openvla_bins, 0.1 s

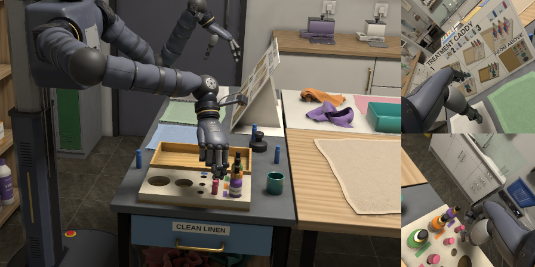R 40 99 1343, -7 95 30, 26 31 -91, 24, tips 15 27 124, 24 66 126, 6 66 125, -10 40 66, -21 39 59. L 80 -291 2018, -4 93 38, -99 -8 9, 96, tips 15 12 123, 21 -106 124, 4 -106 125, -12 -107 122, -28 -104 102. Base. Camera 689, 4 -93 -38

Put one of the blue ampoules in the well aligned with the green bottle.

129 116 125 128 128 128 74 128 125 128 128 130 128 128 131 128 128 128 128 128 128 128 128 128 128 128 128 128 255 128 128 128 128 128 128 128 128 128 128 128 128 128 128 128 128 128 128
